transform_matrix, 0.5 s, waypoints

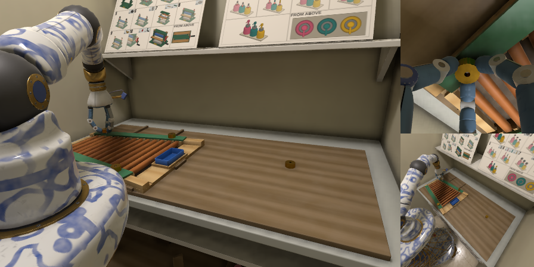R 565 376 859, 0 0 -100, -93 -38 0, 22, tips 0 -19 146, 16 9 147, -16 10 146. Base. Camera -131 -392 1147, 84 43 -32, 44 -90 -5
matrix: 0.378 -0.926 0.001 0.565 -0.926 -0.378 -0.002 0.376 0.002 0.000 -1.000 0.859; gripper: 0.022; thumb: 0.000 -0.019 0.146; index: 0.016 0.009 0.147; middle: -0.016 0.010 0.146
base: 0.000 0.000 0.000

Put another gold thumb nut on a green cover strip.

matrix: -0.651 -0.759 -0.001 0.565 -0.759 0.651 -0.002 0.376 0.002 0.000 -1.000 0.858; gripper: 0.007; thumb: 0.000 -0.014 0.144; index: 0.008 0.004 0.143; middle: -0.008 0.006 0.143
